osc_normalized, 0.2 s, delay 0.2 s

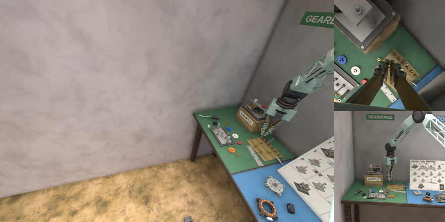R 926 -3 914, 1 0 -100, -14 -99 -1, 4. Camera 52 255 1598, 66 41 -63, 53 -85 0

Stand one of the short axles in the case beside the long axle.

[-0.122, 0.255, 0.059, 0.000, 0.000, 0.000, 1.00]
